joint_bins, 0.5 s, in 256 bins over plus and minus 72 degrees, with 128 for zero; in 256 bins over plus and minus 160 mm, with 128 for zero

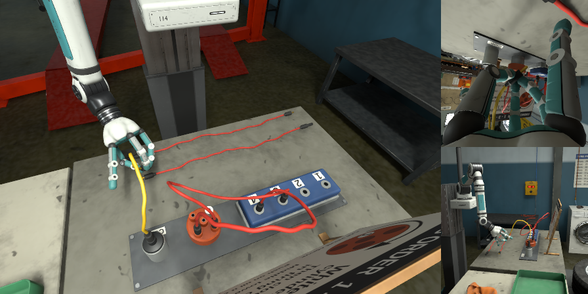R joints 46 57 115 -76 -45 -36, 516 -225 135, 68 29 -67, 16 84 52, 9, tips 0 -11 145, 95 -30 143, 8 10 144, -6 11 146, -100 -32 140. Torso joints 894. Base. Camera 930 -163 637, -61 26 -75, 36 93 2

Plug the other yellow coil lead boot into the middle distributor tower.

114 134 135 191 102 55 0 128 128 128 128 128 128 128 128 128 128 128 128 128 128 128 128 128 128 128
